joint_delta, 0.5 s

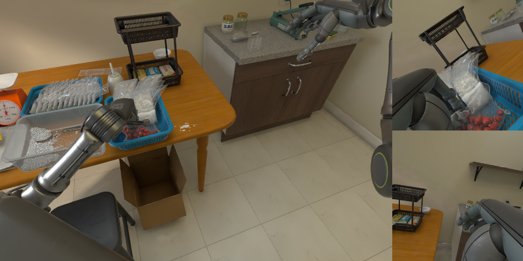R joints 69 9 74 47 -81 12, 815 30 374, 3 54 -84, 84 44 32, 101, tips 18 -4 148, 25 115 149, 5 115 149, -15 116 145, -33 116 126. L joints 5 40 133 2 -91 51, 550 487 91, 31 15 -94, -78 -52 -34, 2, tips 18 -39 146, 26 -59 149, 5 -60 149, -15 -62 145, -35 -66 132. Torso joints 640. Camera 129 36 621, 64 30 -71, 42 -91 0

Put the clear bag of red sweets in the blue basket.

R500500500500500500499t500500500i500500500m500500500r500500500l500500500 L506511497510499507574t501531502i499456500m500457500r500459500l502461499
